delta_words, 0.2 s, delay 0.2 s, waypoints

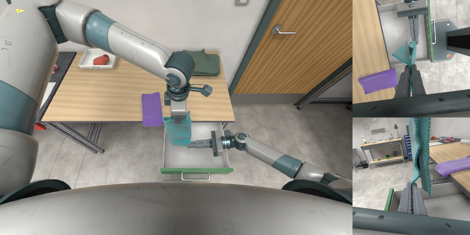R 69 734 255, -96 26 2, 10 29 95, 3. L 6 515 286, 0 100 0, 1 0 -100, 5. Base. Head 0 60. Camera 1609, 0 87 50, 100 0 0

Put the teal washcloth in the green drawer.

R down 43 near 1 tipnear 9 cw 4 tipright 8 close 2 L right 1 down 51 tipaway 0 close 5 B500500500 E500498
